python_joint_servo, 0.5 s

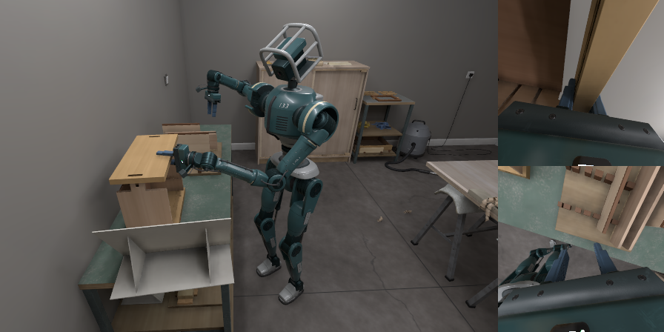R joints 103 111 -75 132 102 -105 22, 248 -430 334, 14 1 -99, 1 -100 -1, 48. L joints 39 -6 -21 78 49 -33 56, 662 -66 325, 72 -70 0, 1 0 100, 22. Torso joints 501. Base. Camera 901 969 840, -48 -73 -49, -84 55 0
right.servo_j([1.799, 1.936, -1.316, 2.312, 1.786, -1.834, 0.391])
right.gripper.move(0.048)
left.servo_j([0.682, -0.101, -0.367, 1.369, 0.848, -0.572, 0.984])
left.gripper.move(0.022)
torso.move(0.501)
base.move(0.000, 0.000, 0.000)

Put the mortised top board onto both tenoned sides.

right.servo_j([1.801, 1.940, -1.316, 2.315, 1.786, -1.834, 0.390])
left.servo_j([0.649, -0.070, -0.405, 1.327, 0.995, -0.476, 0.852])
left.gripper.move(0.000)
